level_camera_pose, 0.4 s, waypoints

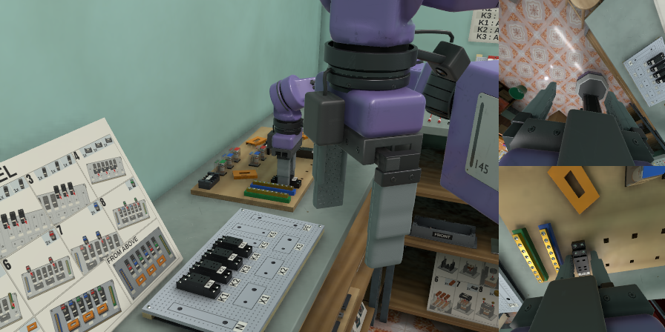R 92 519 1149, 0 100 0, 35 0 94, 33. L 92 219 398, 0 100 0, -28 0 96, 94. Camera 549, 0 39 92, 100 -1 0
R523630537500600500535500594033 L523555349500600500472500596094

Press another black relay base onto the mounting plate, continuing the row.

R523630537500600500535500594000 L523555349500600500471500596094
